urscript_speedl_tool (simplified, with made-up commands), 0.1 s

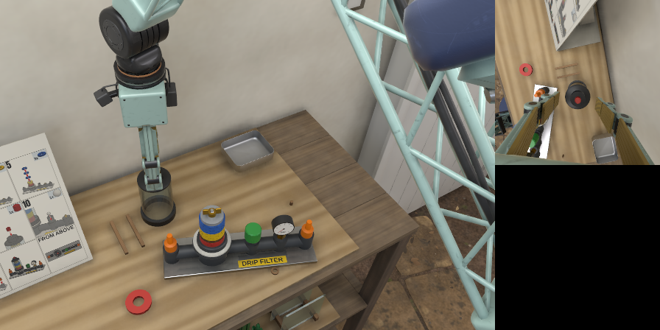R -166 778 713, -1 100 1, -19 -1 98, 95. Base. Camera 1805, 4 73 68, 100 -5 0

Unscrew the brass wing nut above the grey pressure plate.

speedl(in_tool([-0.055, -0.066, -0.140, -0.01, 0.01, 0.19]), a=5)
rq_move(175)
set_base([0.000, 0.000, 0.00])
